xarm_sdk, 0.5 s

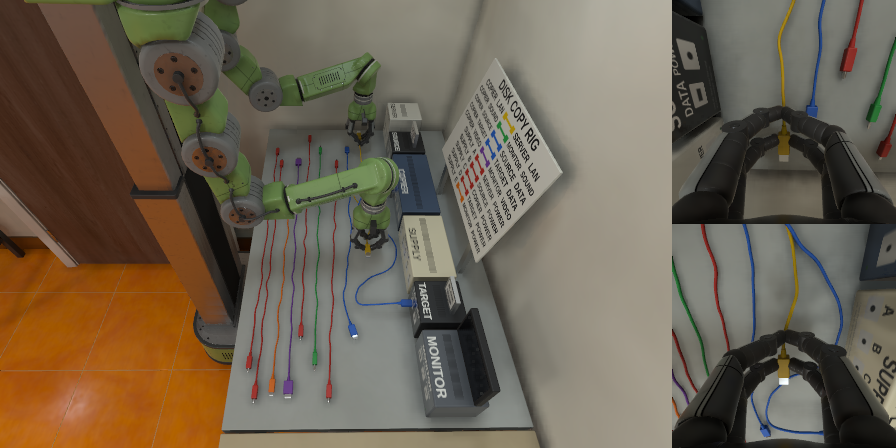R 419 -165 856, 0 3 -100, 100 1 0, 0, tips 18 -3 146, 18 6 147, -18 11 146, -18 -13 146. L 422 280 855, 0 -3 -100, -100 0 0, 0, tips 18 2 145, 18 -7 148, -18 -11 146, -18 12 145. Base. Camera 305 -777 1677, 3 63 -77, 100 -1 2
right.set_servo_cartesian([419.5, -164.6, 855.5, 179.8, -1.6, 90.3])
right.set_gripper_position(0)
right.move_thumb(18.4, -2.7, 146.4)
right.move_index(18.4, 6.1, 147.5)
right.move_middle(-18.4, 11.1, 145.6)
right.move_ring(-18.4, -12.7, 145.6)
left.set_servo_cartesian([421.5, 280.4, 855.0, -179.8, -1.7, -89.8])
left.set_gripper_position(0)
left.move_thumb(18.4, 1.7, 145.4)
left.move_index(18.4, -6.5, 147.7)
left.move_middle(-18.4, -11.5, 145.6)
left.move_ring(-18.4, 12.4, 145.1)
base.move(0.0, 0.0, 0.0)

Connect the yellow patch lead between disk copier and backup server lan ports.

right.set_servo_cartesian([422.8, -113.1, 867.1, 180.2, -2.3, 106.2])
right.move_thumb(18.4, 31.2, 120.0)
right.move_index(18.4, -41.5, 105.4)
right.move_middle(-18.4, -33.8, 111.6)
right.move_ring(-18.4, 32.9, 111.4)
left.set_servo_cartesian([423.5, 294.1, 866.0, -179.8, -2.2, -105.6])
left.set_gripper_position(4)
left.move_thumb(18.4, -30.3, 121.2)
left.move_index(18.4, 41.2, 106.1)
left.move_middle(-18.4, 33.5, 111.6)
left.move_ring(-18.4, -31.9, 111.7)
base.move(0.1, 0.0, 0.0)
